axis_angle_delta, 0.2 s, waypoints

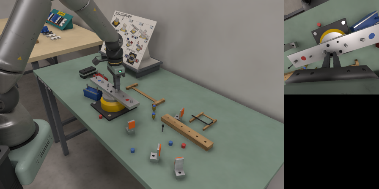R 361 -330 916, -1 0 -100, 89 46 -1, 9. Base. Camera -528 -466 1433, 85 2 -53, 2 -100 0

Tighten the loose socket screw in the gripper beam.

position: 0.1 0.1 0.0; rotation: 0.98 -0.16 -0.13 0.4; gripper: 0.0
base: 0.0 0.0 0.0
